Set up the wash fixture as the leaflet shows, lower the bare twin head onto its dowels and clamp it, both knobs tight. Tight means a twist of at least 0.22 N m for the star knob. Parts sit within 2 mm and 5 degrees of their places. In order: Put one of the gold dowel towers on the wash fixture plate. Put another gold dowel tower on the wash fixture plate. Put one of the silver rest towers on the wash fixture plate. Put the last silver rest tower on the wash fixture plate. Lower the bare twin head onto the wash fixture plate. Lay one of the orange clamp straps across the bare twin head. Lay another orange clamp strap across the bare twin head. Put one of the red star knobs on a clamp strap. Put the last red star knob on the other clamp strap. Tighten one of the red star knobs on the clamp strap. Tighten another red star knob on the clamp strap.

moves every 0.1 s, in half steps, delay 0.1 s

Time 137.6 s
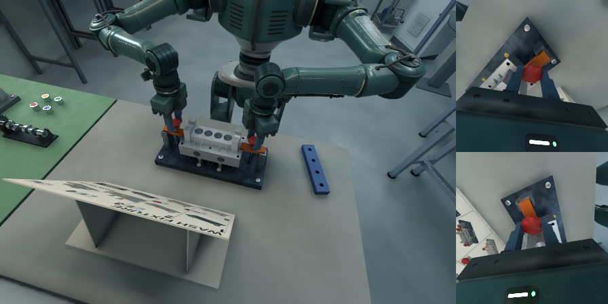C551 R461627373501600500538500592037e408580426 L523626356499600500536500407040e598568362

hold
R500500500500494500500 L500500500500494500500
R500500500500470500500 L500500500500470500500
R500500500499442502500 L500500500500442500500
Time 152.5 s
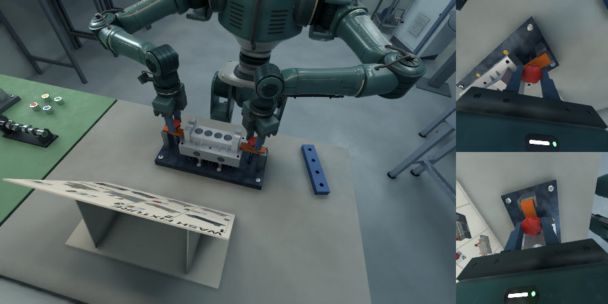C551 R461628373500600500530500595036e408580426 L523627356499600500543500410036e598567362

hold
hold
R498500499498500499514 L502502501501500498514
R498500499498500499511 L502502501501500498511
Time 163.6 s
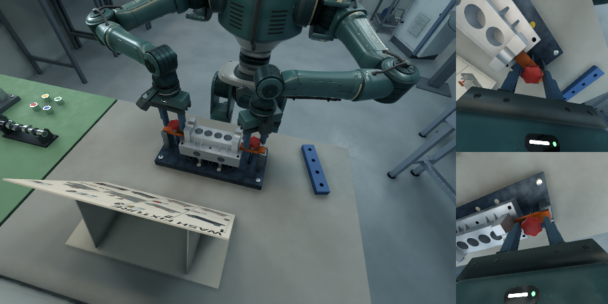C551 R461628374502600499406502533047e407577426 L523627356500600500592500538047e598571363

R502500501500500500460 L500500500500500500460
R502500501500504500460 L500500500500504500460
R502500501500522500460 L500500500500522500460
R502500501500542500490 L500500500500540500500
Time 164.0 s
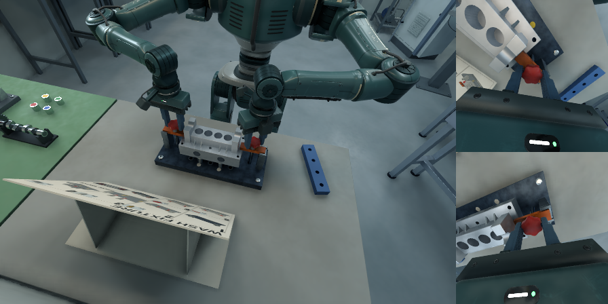C551 R461628374502600499406502534037e407577426 L523627356500600500593500537037e598571363

R500500500500552500490e500498500 L500500500500550500500
R500500500500554500490 L500500500500554500500
R500500500501554498490 L501500498500556500500
R500500500501552498500 L503500500500554500500
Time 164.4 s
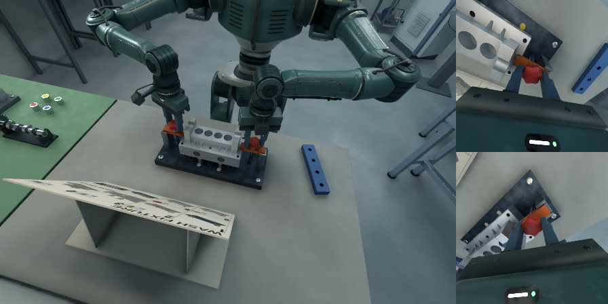C551 R461628374501600499425501566036e407577426 L523627356500600500600500502036e598571363

R500500500500482500500 L500500500500480500500
hold
hold
hold
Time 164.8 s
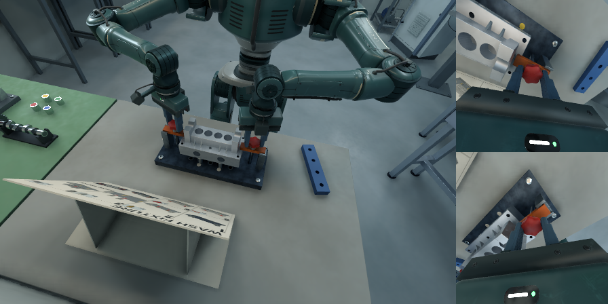C551 R461628374501600499423501564036e407577426 L523627356500600500600500504036e598571363

hold
R500500500500502500500 L500500503500502500500
R500500500500506500500 L500500503500508500500
R500500500500510500500 L500500503500510500500
R500500500500512500500 L500500503500510500500
hold
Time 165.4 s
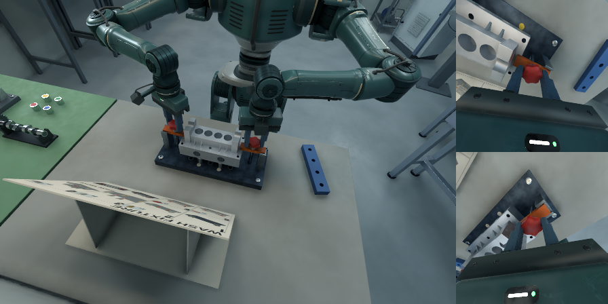C551 R461628374501600499425501566036e407578426 L523627356500600499600500502036e598571363

hold
hold
R500500500500504500514 L500500503500504500514
hold
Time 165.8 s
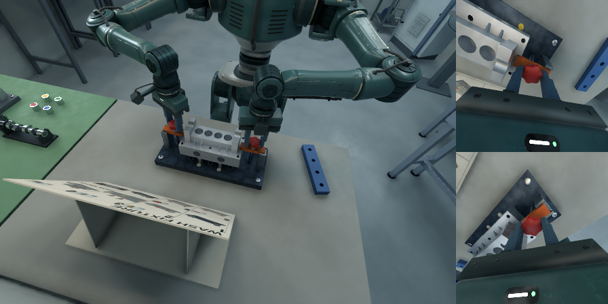C551 R461628374501600499426501567036e407578426 L523627356500600499600500500036e598570363

L500500500
hold
hold
hold
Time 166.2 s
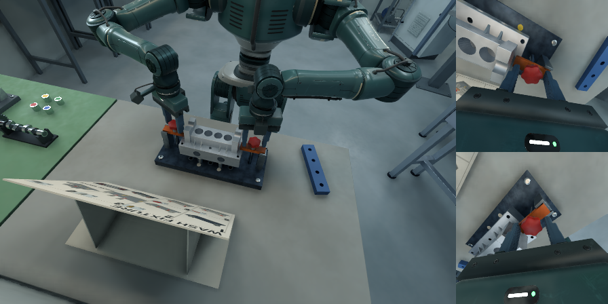C551 R461628374501600499427501568050e407578426 L523627356500600499600500499050e598570363

R499486502 L500486500
R497462500 L503464500
R477446501496496502500 L516446494
R446446503488488506500 L540440489
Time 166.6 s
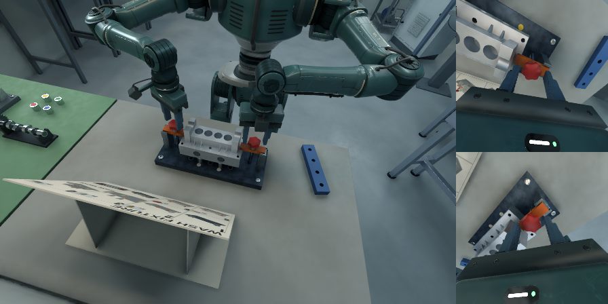C551 R460623374501600499427501568050e407576426 L523622356500600499600500498050e598569363

R419456503481484509500 L560446484501500498500
R406466504479482509500 L572454482
R409474504481482509500 L573462481
R418478505483482510500 L564466482
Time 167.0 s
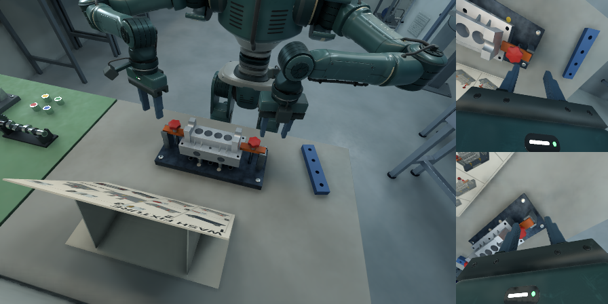C551 R444615374496599486419505559050e400571437 L536612353500600500600500498050e608563365

R433482504484486508500 L552472486
R446486503488490506500 L541478490
R464490502493494503500 L527486493
hold
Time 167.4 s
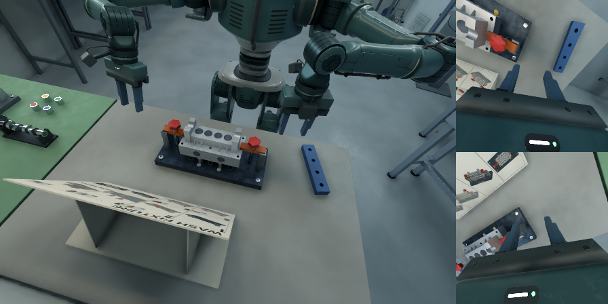C551 R431611375493597475414507550050e395567450 L546606350500600500600500498050e618561369

hold
hold
hold
R500500500
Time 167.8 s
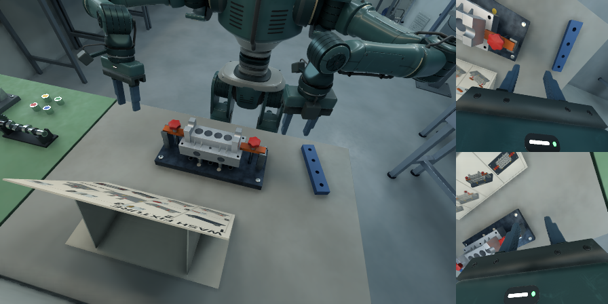C551 R430611375494597475414507550050e395567452 L547606350500600500600500498050e619560370

hold
hold
hold
hold
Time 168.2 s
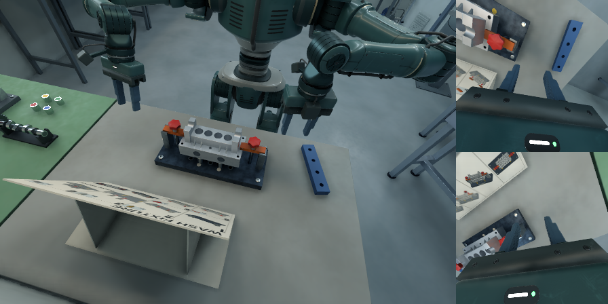C551 R430611375493597475414507550050e395567452 L547606350500600500600500498050e619560369

hold
hold
hold
hold
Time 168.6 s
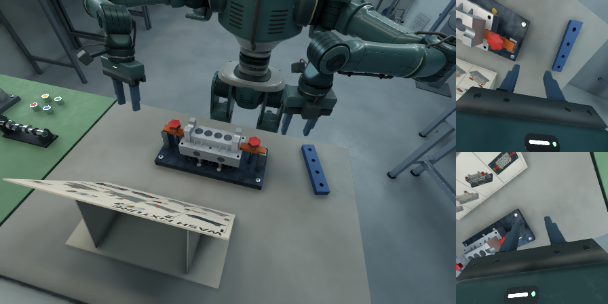C551 R430611375493597475414507550050e395567452 L547606350500600500600500498050e619560369

done
